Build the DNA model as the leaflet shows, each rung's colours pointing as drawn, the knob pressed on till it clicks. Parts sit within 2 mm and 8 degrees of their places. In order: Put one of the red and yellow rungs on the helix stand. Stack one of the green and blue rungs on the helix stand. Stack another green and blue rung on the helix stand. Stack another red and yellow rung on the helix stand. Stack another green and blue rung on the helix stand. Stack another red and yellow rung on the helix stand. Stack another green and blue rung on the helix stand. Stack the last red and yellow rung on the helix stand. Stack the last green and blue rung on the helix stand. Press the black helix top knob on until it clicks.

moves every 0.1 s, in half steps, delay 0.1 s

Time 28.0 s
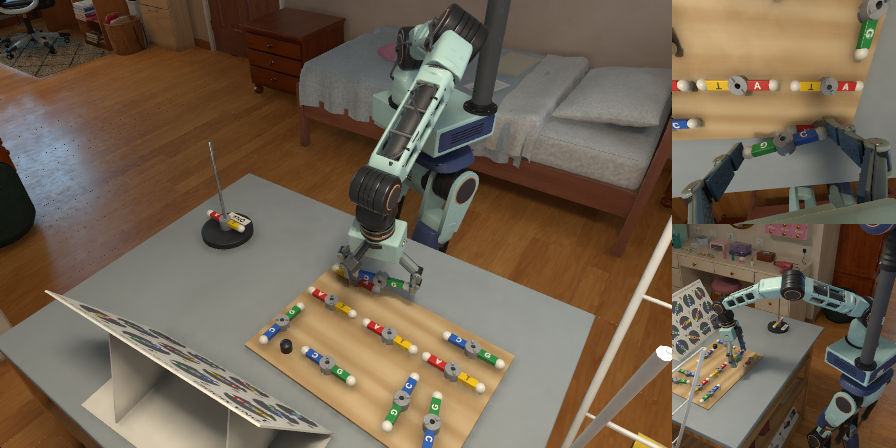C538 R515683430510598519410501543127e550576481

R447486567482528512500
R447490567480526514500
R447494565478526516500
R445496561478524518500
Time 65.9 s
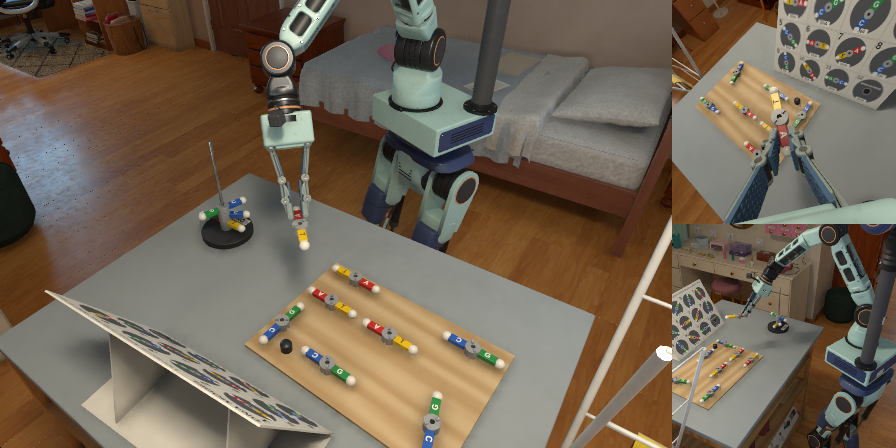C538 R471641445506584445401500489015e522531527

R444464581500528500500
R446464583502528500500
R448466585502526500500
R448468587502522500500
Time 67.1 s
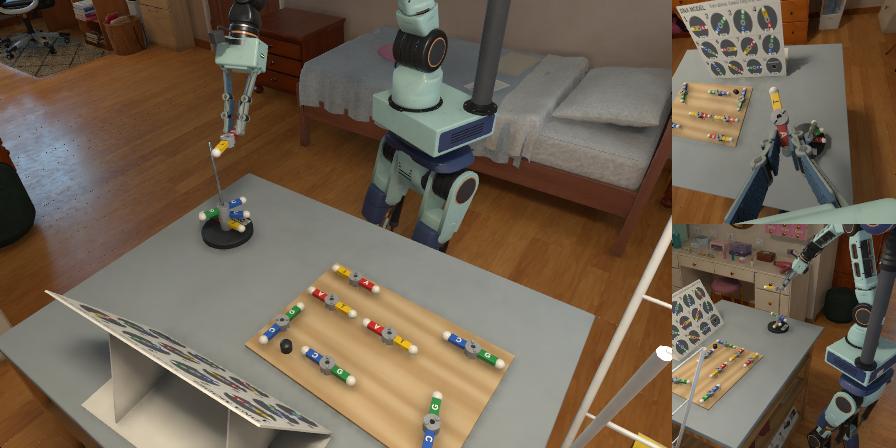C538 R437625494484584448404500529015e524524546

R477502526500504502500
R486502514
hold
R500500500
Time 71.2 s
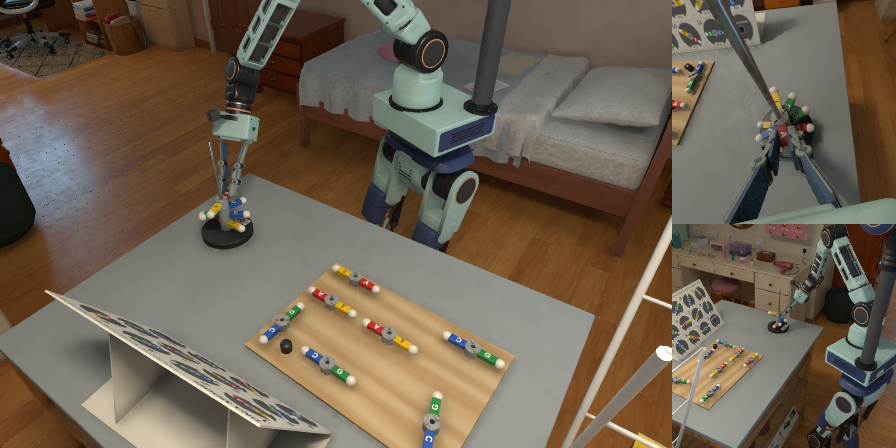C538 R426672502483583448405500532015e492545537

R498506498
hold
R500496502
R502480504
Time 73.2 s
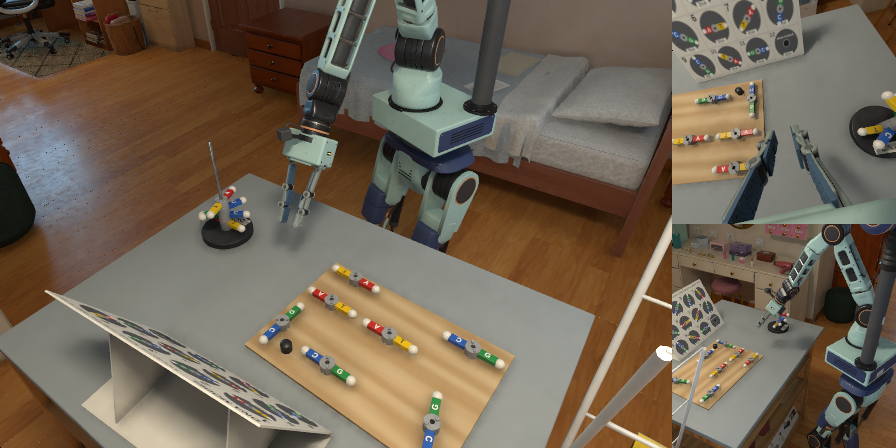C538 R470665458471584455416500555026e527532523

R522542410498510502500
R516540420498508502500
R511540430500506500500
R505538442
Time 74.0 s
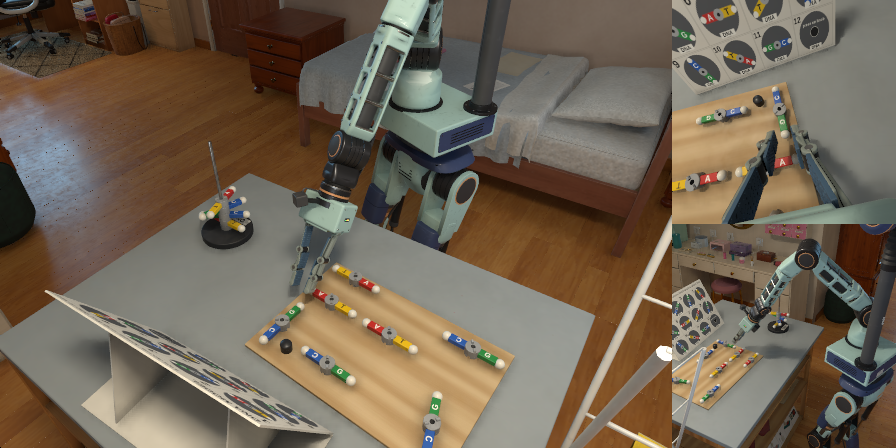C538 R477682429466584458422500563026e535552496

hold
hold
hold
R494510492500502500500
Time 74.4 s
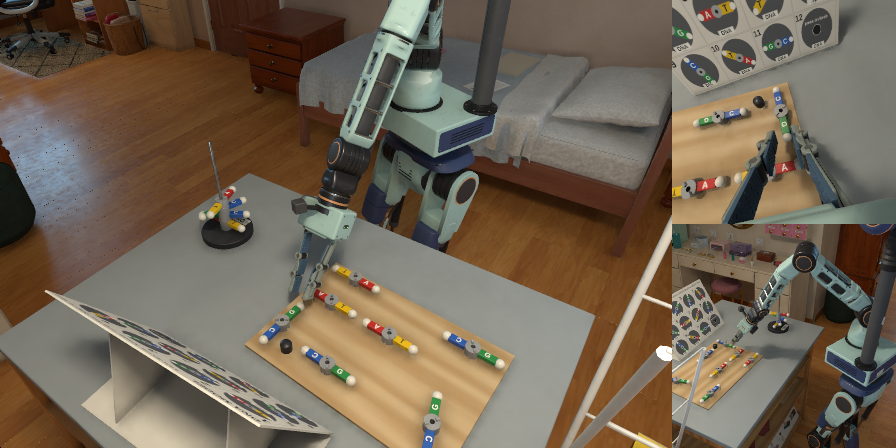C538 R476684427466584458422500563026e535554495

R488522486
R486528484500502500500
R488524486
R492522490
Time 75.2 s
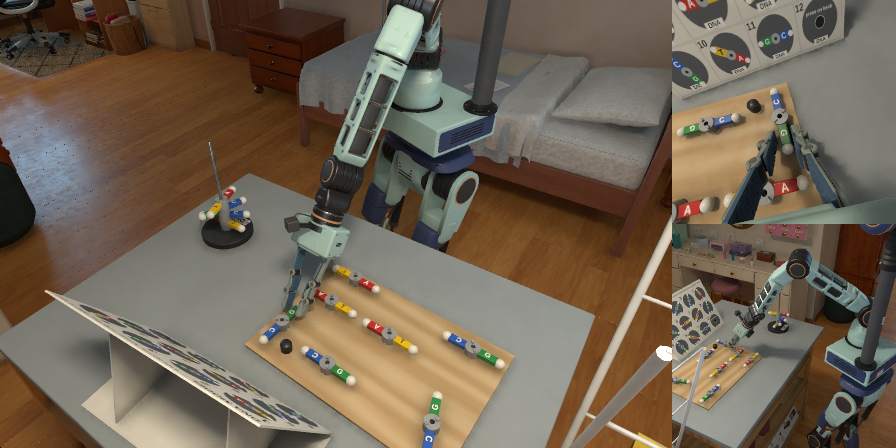C538 R472692423465584458423500564026e532562490

hold
R500500500500500500474
hold
hold
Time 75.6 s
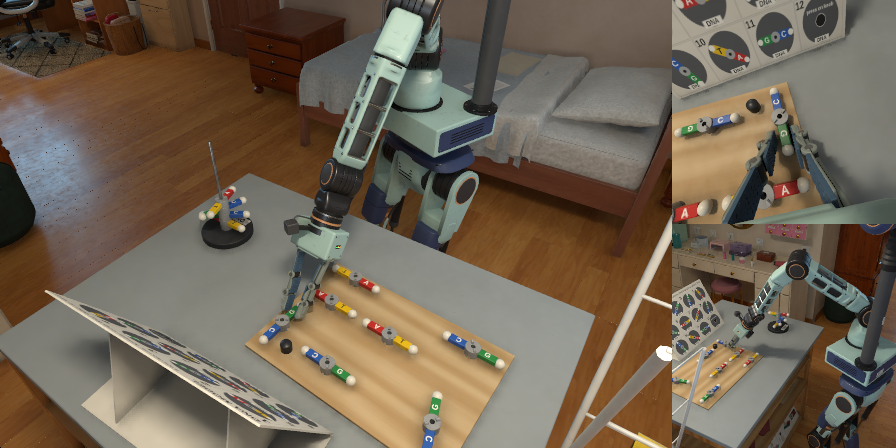C538 R472693423465584458423500564024e532563489

hold
hold
hold
R500496500
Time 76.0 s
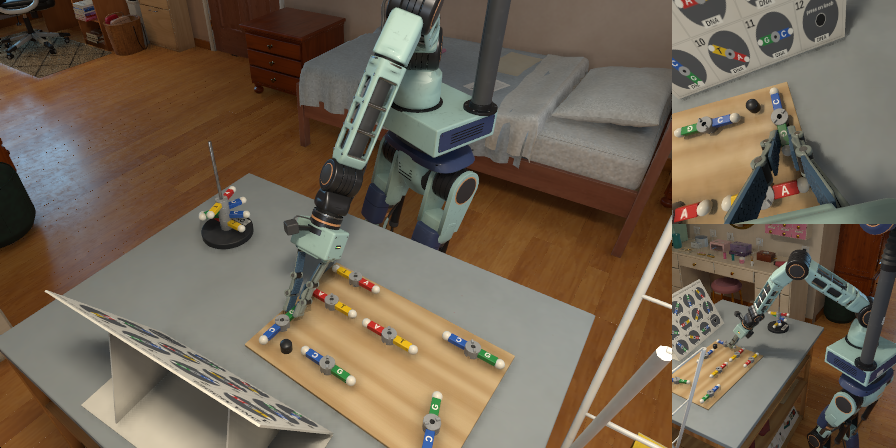C538 R472693423465584458423500564015e532563489

R500480500
R500460502
R498442506500498500500
R492426514498494500500
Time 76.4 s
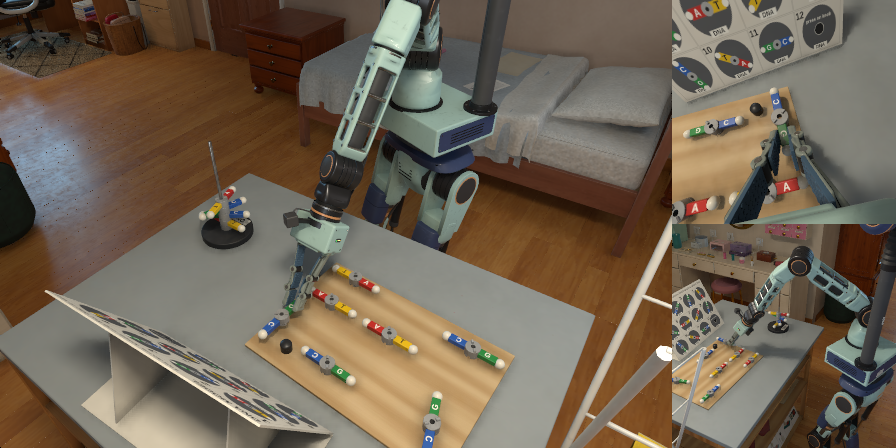C538 R472685423465584458423500564015e530556494

R483420532496488502500
R473420551494484504500
R467426563490482506500
R463434569488478508500
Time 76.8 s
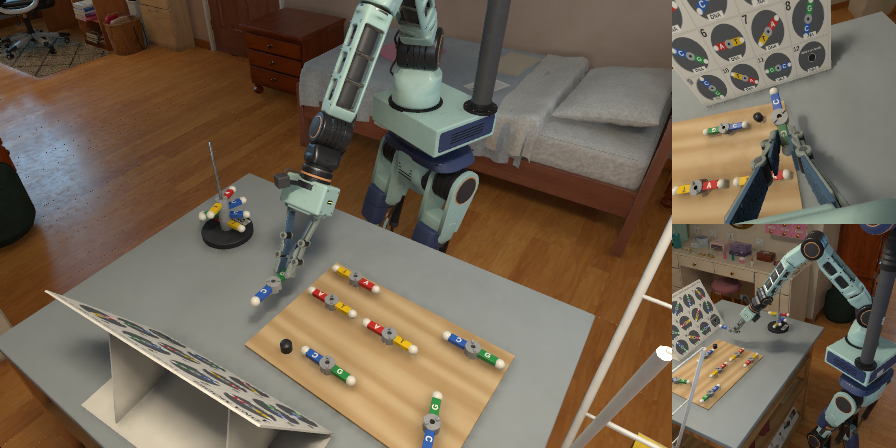C538 R467669431467581451417500556015e526545505

R461440573486474508500
R459442575486472506500
R459444575488468504500
R461448575492464502500
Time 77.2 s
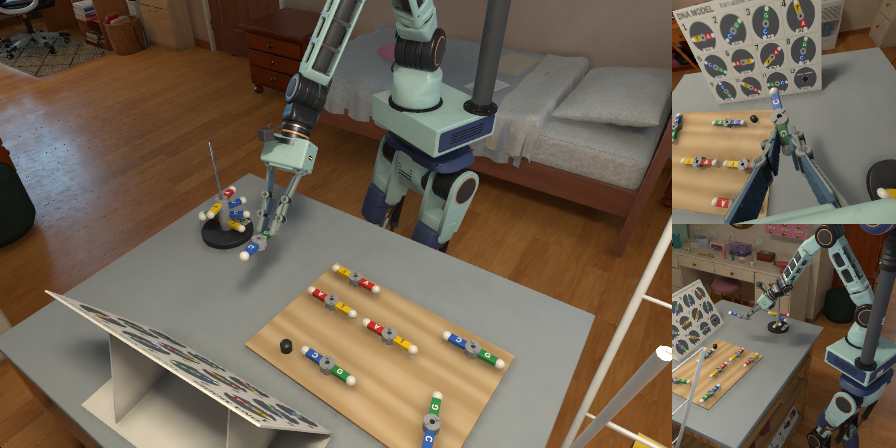C538 R457654448475572436407500536015e519534525

R461448575496464500500
R463448575500464498500
R463448573504464498500
R461448575508464498500
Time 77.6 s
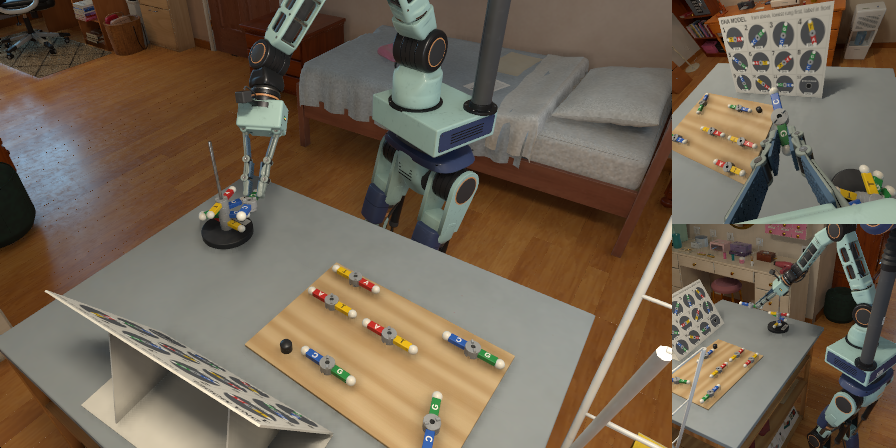C538 R450643462491571430401500513015e515531534

R460448579514466498500
R458448581516468500500
R456452581518472500500
R456458581518478500500
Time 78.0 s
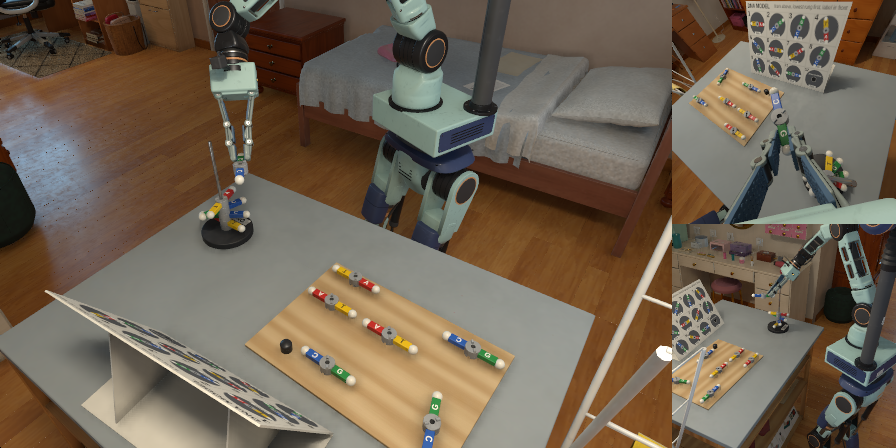C538 R441631479508577437401499487015e510532539

R455468575514482502500
R457478569510486502500
R463488559506490502500
R469496549504492502500
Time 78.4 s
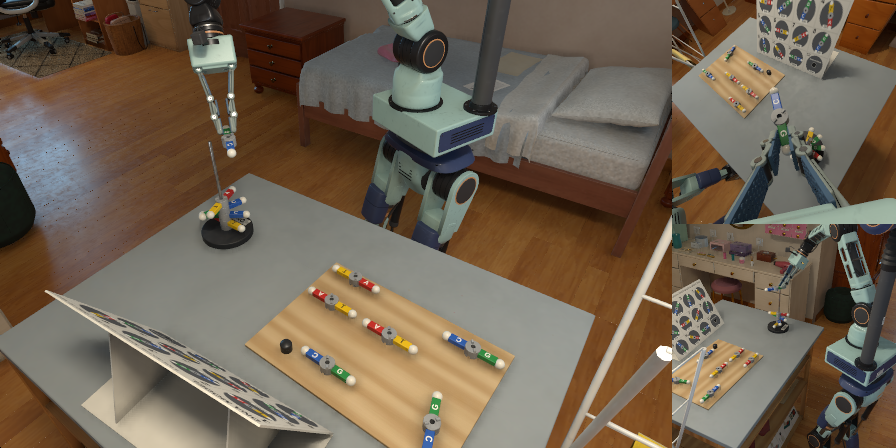C538 R431625495514583446403500475015e504535541

R477502538502494500500e476516498
R481504528500496500500
R488502514
R496500506
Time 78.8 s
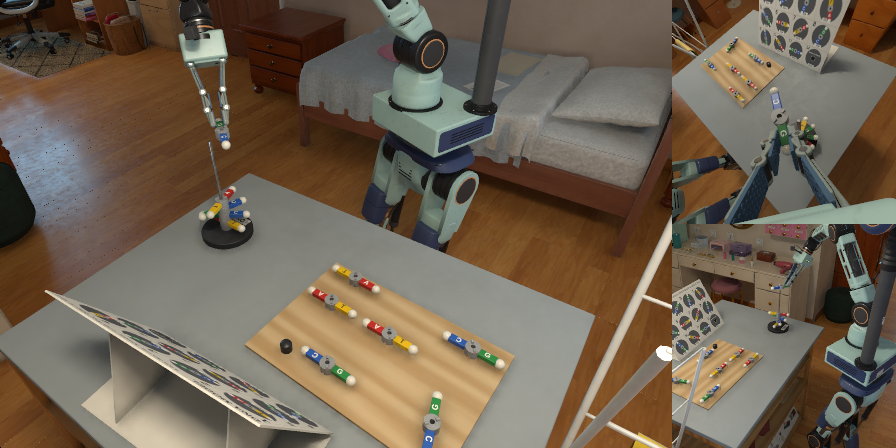C538 R426625503516583447404500470015e499538541

hold
hold
R488500496
R476502494
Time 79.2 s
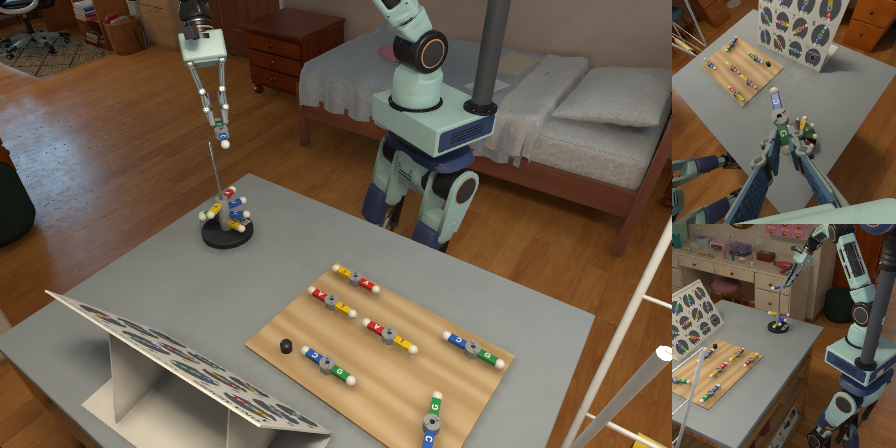C538 R426625503516584448404500471015e498538542

R470504495
R472504497
R480504498
R488506498
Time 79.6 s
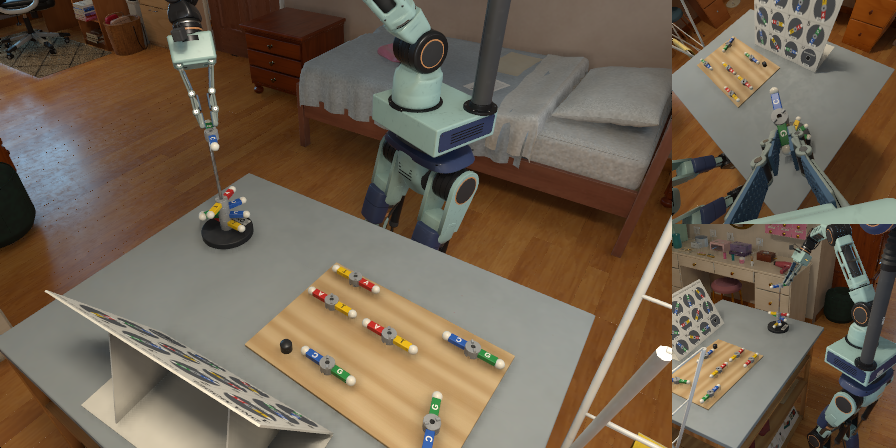C538 R420626502517584448404500470015e494542541

R496508498
R500510498
R500514500
R500516500
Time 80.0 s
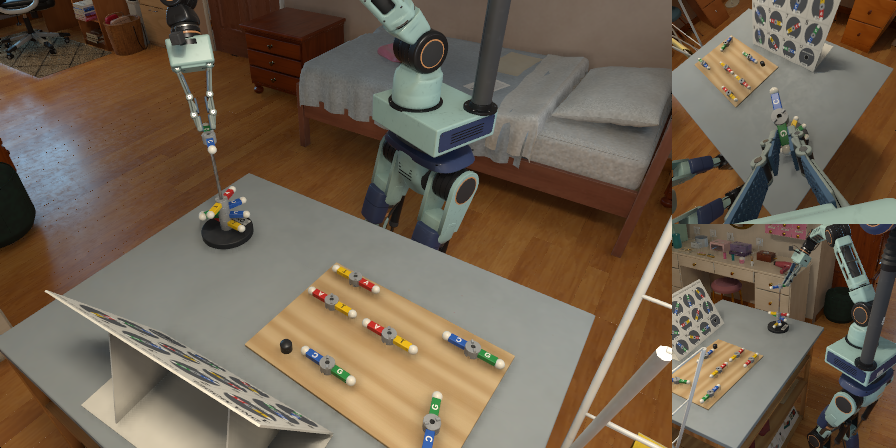C538 R419628502516583447404500471015e492543540

R500516500
R500514500502500500500
R500510500
hold
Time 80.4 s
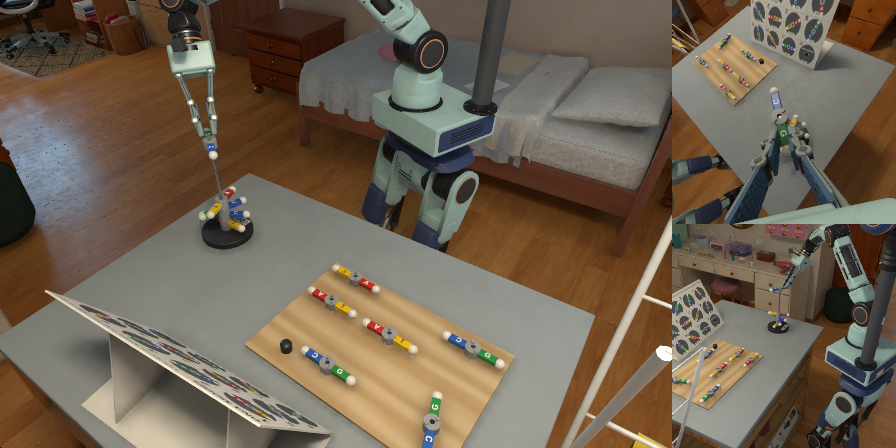C538 R419631502516584448404500471015e491544540

hold
hold
R500520500
R500544500
R500562500
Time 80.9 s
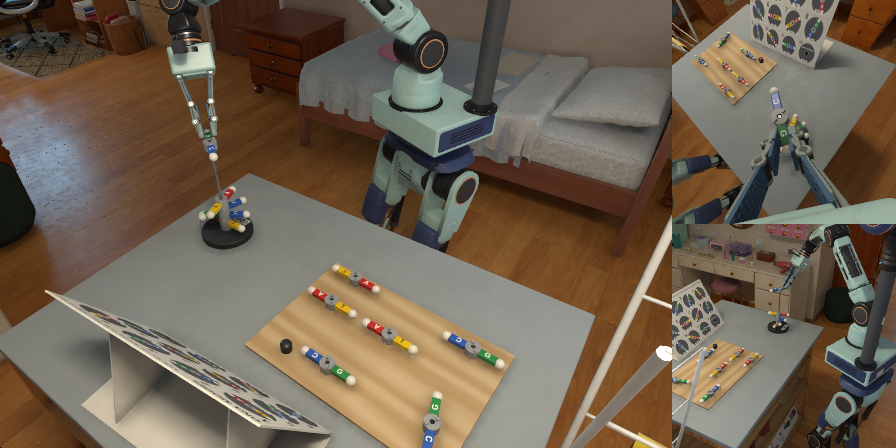C538 R419634502516584448404500471015e490545539

R500570500
R500572500
R500568500
R500562500
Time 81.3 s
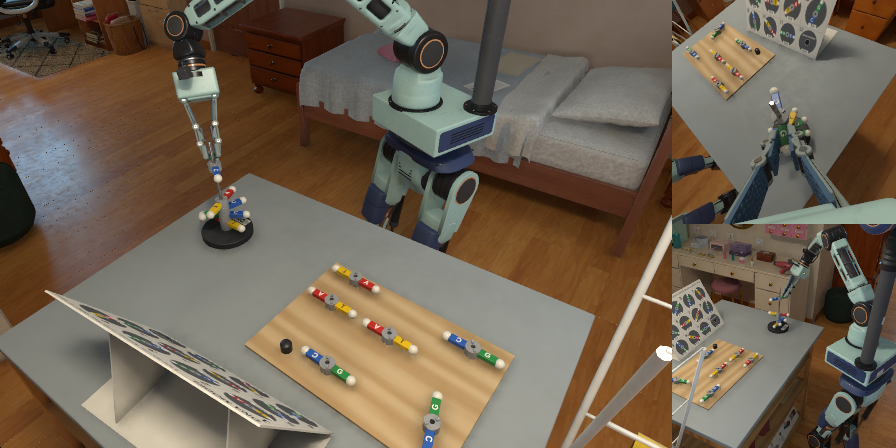C538 R419647502516584448404500471015e486549538

R500556500
R500548500
R500540500
R502534500
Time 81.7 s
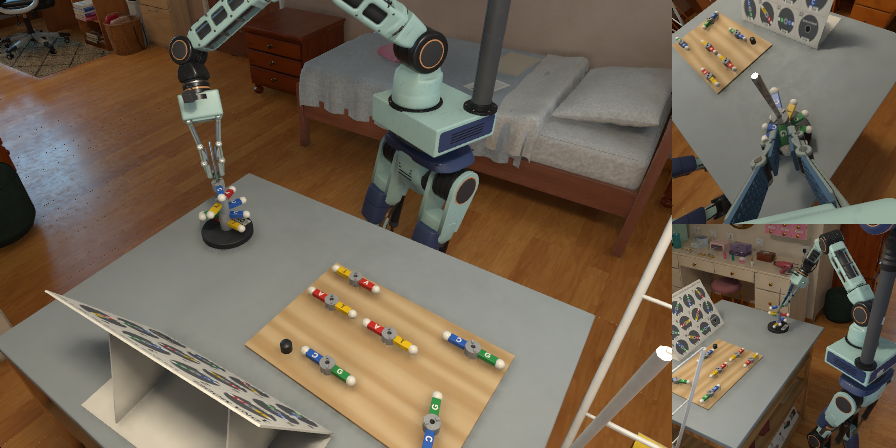C538 R419660502516584448404500471015e482554538

R502530500
R500522500e494512492
R500516500
R500510500
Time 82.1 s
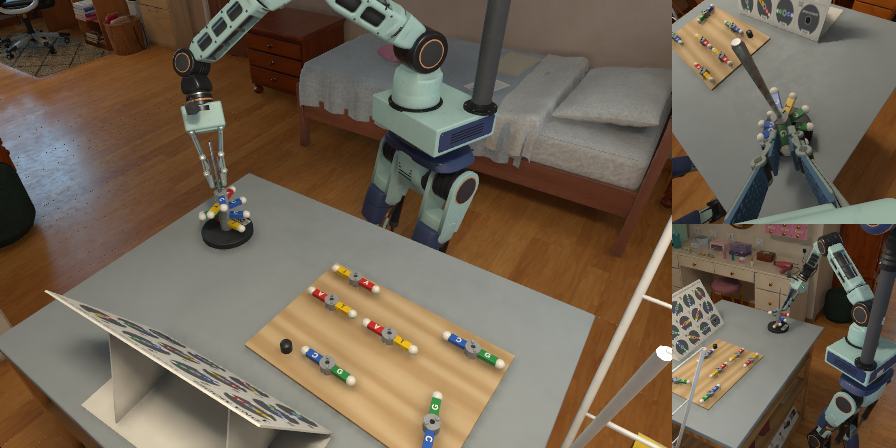C538 R419666502516584448404500471015e480557537

hold
hold
R500508498502500500521
hold
R500508498
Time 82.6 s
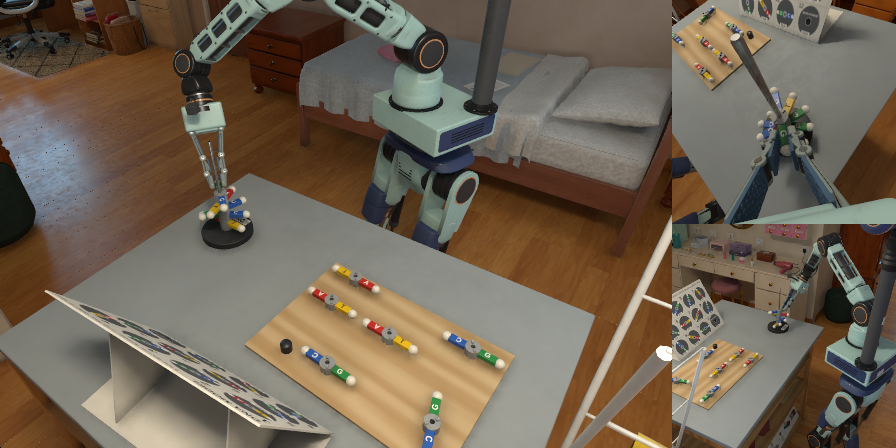C538 R419667502516583447404500471019e480558537

R500500500
hold
hold
R498488502
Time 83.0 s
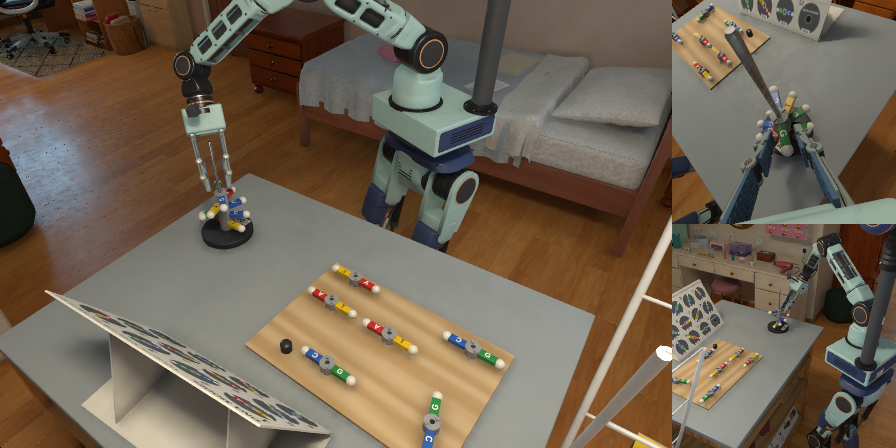C538 R419668502516584448404500471036e480558537

R498470506
R510454512500502500500
R532446513502508500500
R558452511504516502500
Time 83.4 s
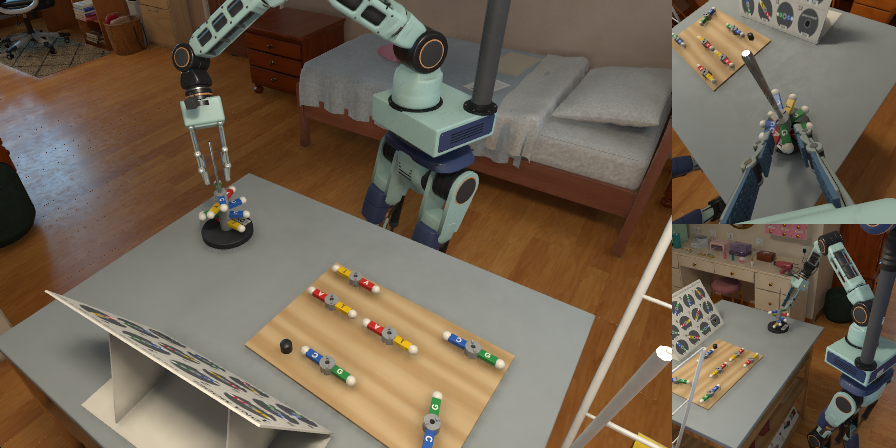C538 R420662503516584448404500472036e482554538

R584466506506524502500
R596480504508530500500
R592490502510534500500
R580496502510536500540
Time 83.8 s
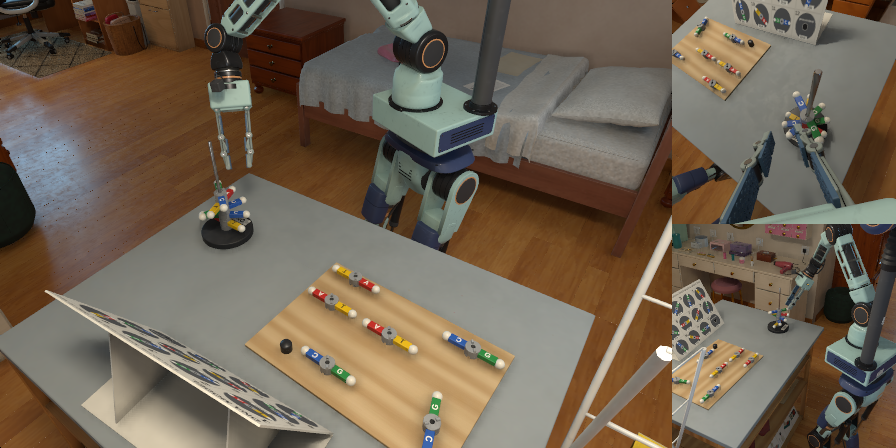C538 R436654505505586449401500489036e500537539

R572498501510536498540
R568500499510534496540
R568502497510534496540
R568504491508536496540
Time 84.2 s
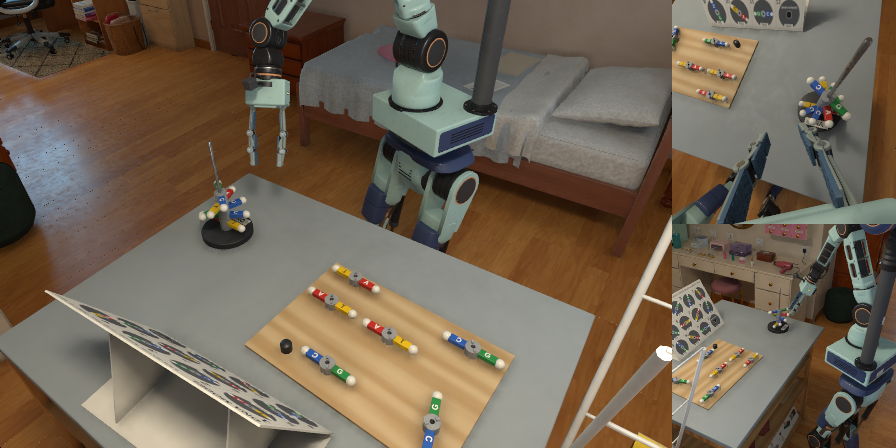C538 R453653506492590456401500517058e519527543

R568506487508536498540
R572508479508536496540
R579512466506536496539
R583520454504532496500
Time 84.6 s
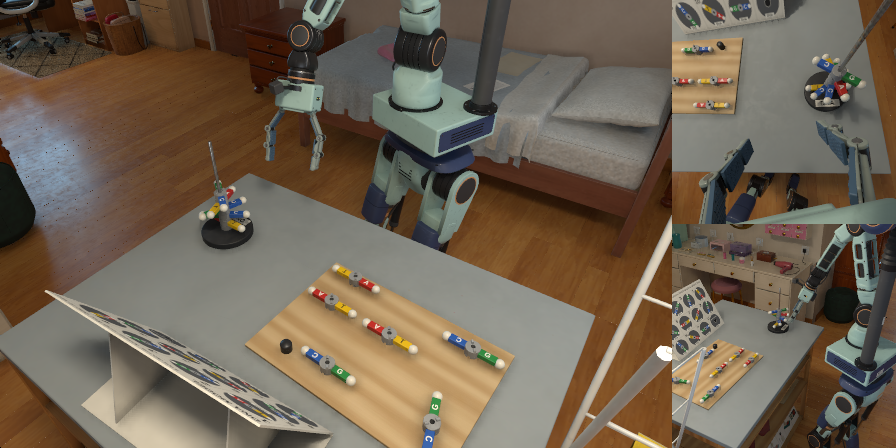C538 R471655502482592466411500547121e535521549

R583524444502528498500
R575528432500522500500
R570530423496514502500
R560532417492506504500
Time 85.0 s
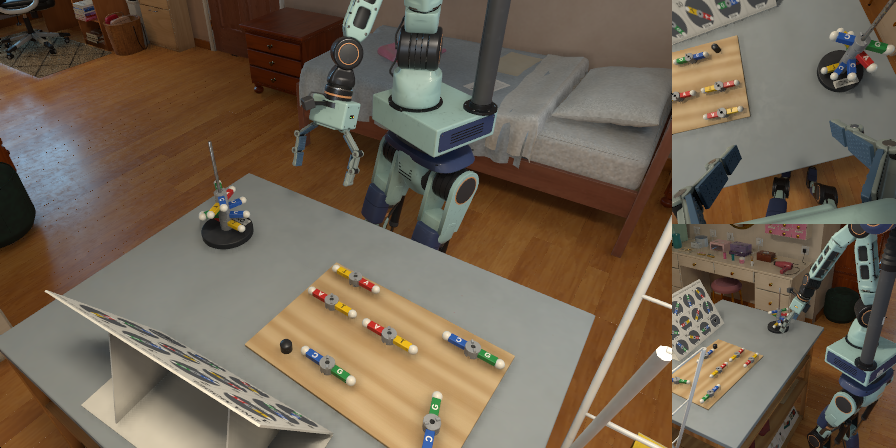C538 R487660491476593471421499561138e540522544

R552534415492500506500
R544534415490500506500
R546536409490500504500
R540536411490500504500
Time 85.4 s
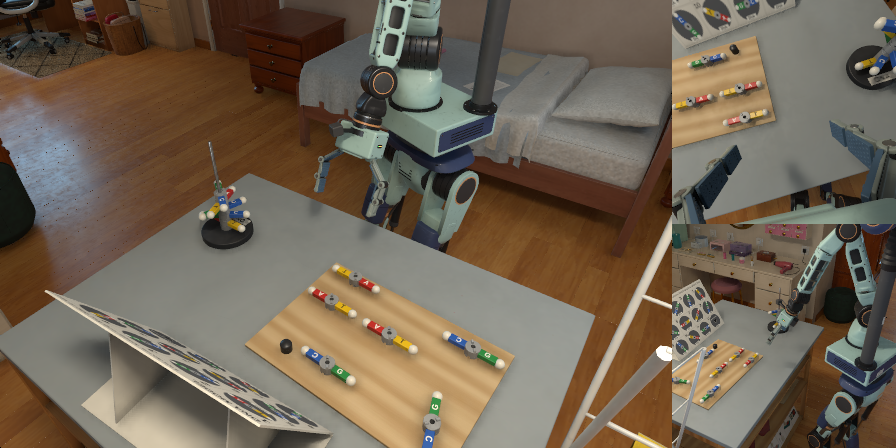C538 R499668473471590467423498564138e537526531

R536538419492498504500
R527538431494498502500e495538440
R517536442e497538446
R509534456496500500500
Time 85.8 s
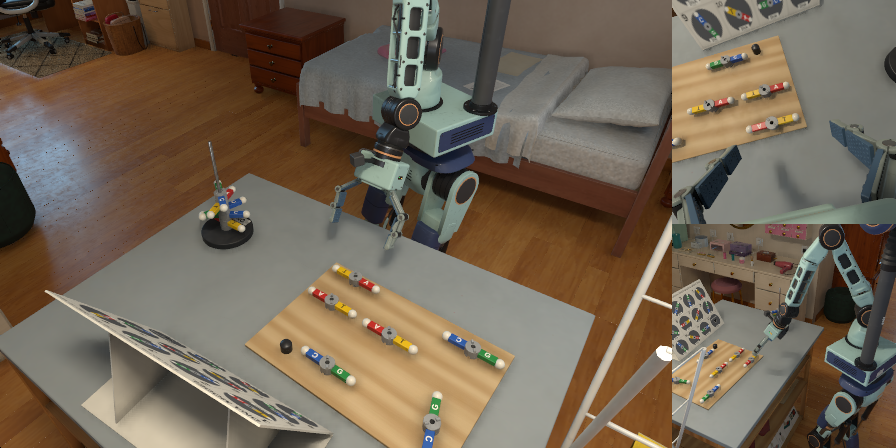C538 R507677456468587463423499564138e536535516

R501530470
R498522480
R498510492500498500500
hold
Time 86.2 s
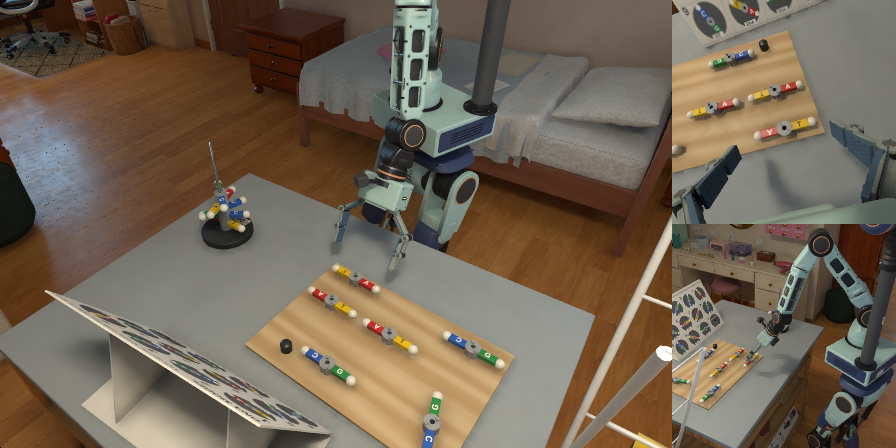C538 R508683449468587462423500564138e533541508

R500498500
hold
R498506496
R492518492
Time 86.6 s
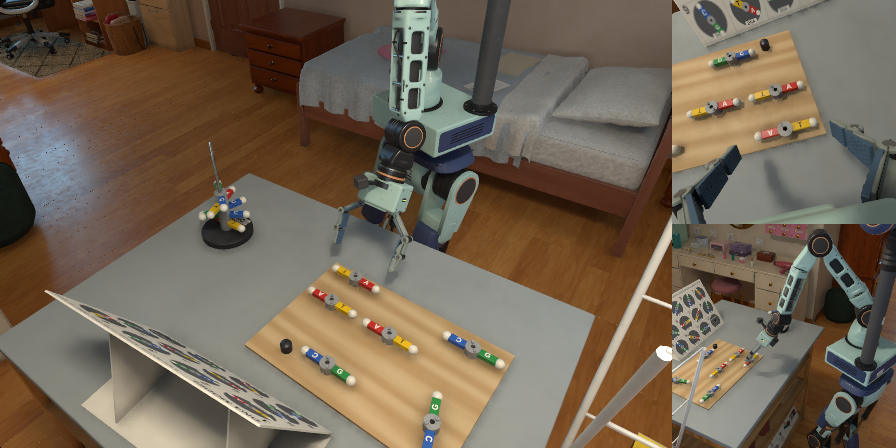C538 R508684449469587461423500563138e533541508

R486526488
R486530486
R488530486
R490528488
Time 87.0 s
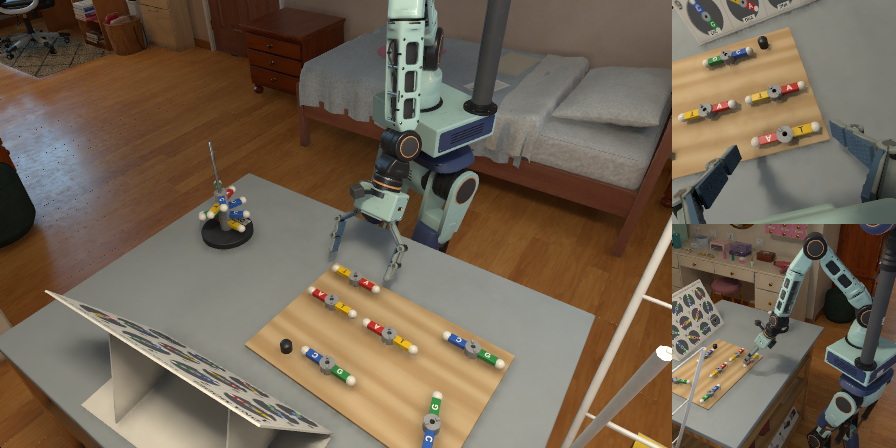C538 R506689446469587462423500564138e529546504

R490524490
R492518492
R494514492
R496512494
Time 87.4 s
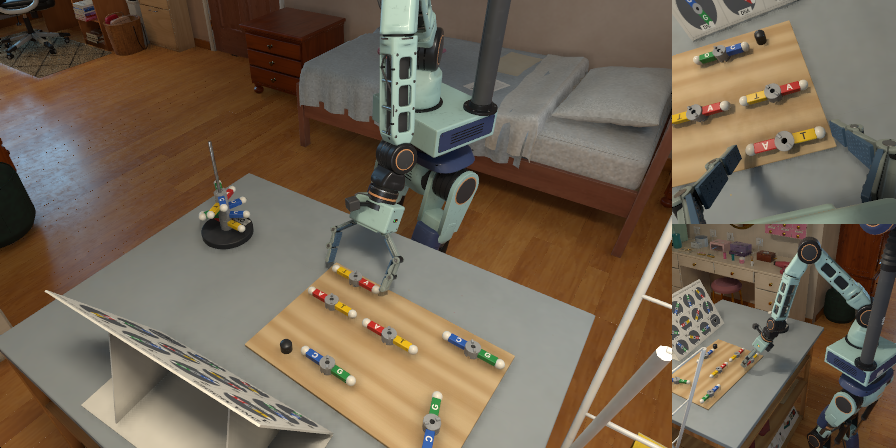C538 R503694444469587461423500564138e526550500

R498510496
R498504498
hold
hold
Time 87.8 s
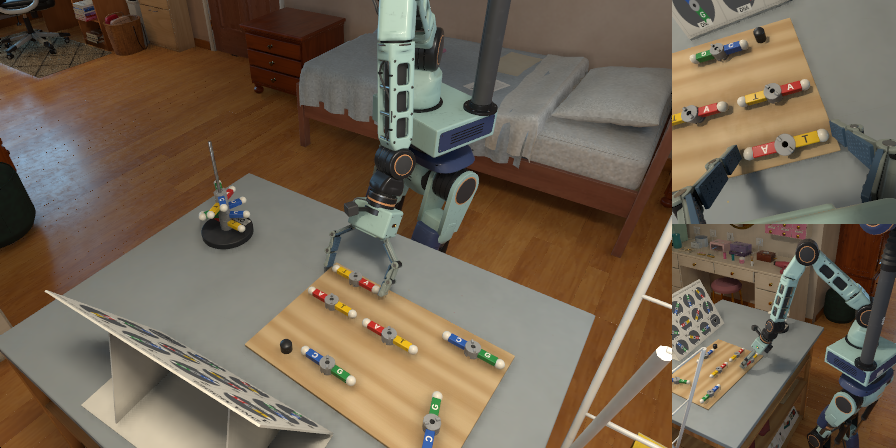C538 R503696443469587461423500564138e525552499

R500500500500500500474
hold
hold
hold
hold
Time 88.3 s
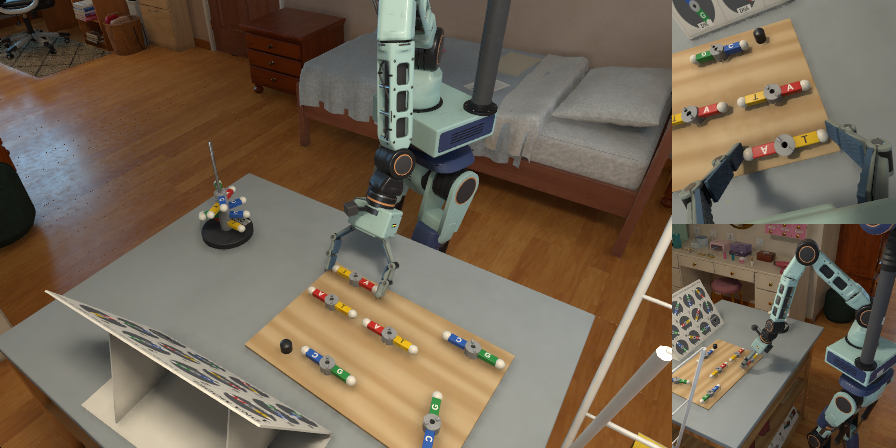C538 R503696443469587461423500564128e525552499

hold
R500492500
R500472500
R498448502
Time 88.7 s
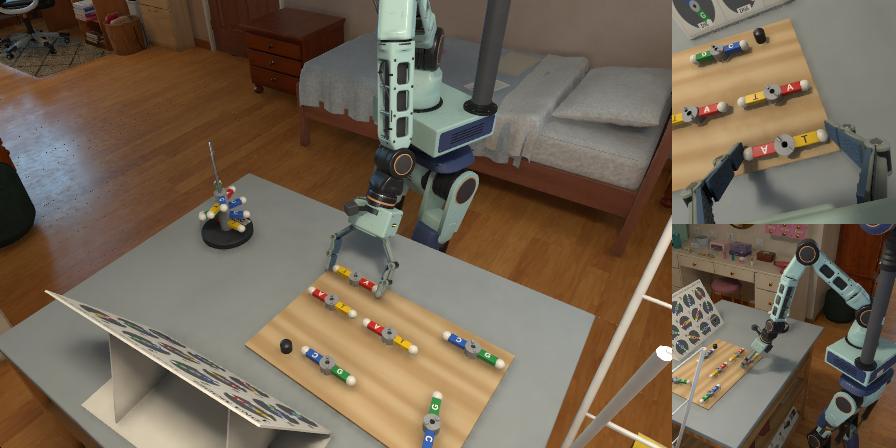C538 R503695443469587461423500564127e525552499

R492428506e551446539
R480416514e553440549
R464412525
R447418537
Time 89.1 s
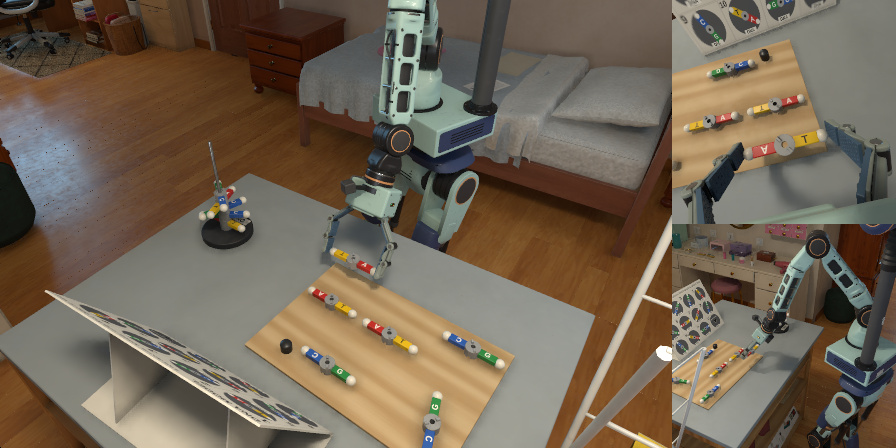C538 R501681444469587461423500563127e533541508

R437426543
R433434549500498500500
R429436551
R427440553
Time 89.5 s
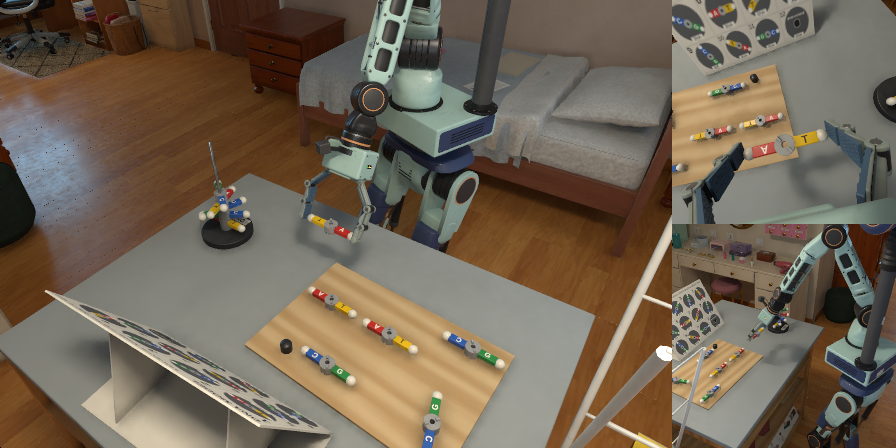C538 R487664453469587461422501563127e537530522

R429440551502500500500
R427440551502498500500
R427440553
R425440554
